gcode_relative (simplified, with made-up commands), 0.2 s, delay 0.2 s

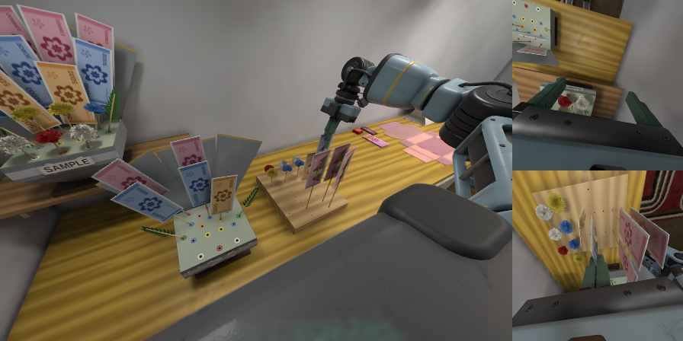R 470 -507 333, -2 26 -97, -100 -9 0, 0. L 500 359 572, 0 1 -100, 1 100 1, 110. Base. Head -26 41. Camera 87 -37 650, 68 -33 -66, -43 -90 0

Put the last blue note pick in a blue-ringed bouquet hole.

T1 G91 G1 X-1.9 Y20.2 Z11.2 A1.5 B-1.2 C13.0 S0.0
